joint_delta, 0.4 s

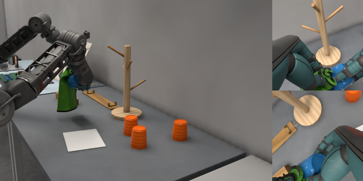R joints 4 12 -19 121 29 -88 103, 455 -41 992, 6 88 -46, 48 -43 -76, 43, tips 15 16 124, 21 74 126, 4 74 125, -12 67 122. L joints 16 18 -37 125 14 -85 51, 457 16 1029, -1 -35 -94, -100 5 0, 2, tips 16 -33 125, 22 -51 126, 4 -49 126, -12 -47 122. Torso joints 453. Base. Camera 7 -1094 1262, 55 79 -27, 82 -56 2

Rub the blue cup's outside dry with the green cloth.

R502499497499497497503485t502528493i500483496m501489497r500498500 L499494491493490506503498t505454475i495529484m501515491r500500500 B500500500
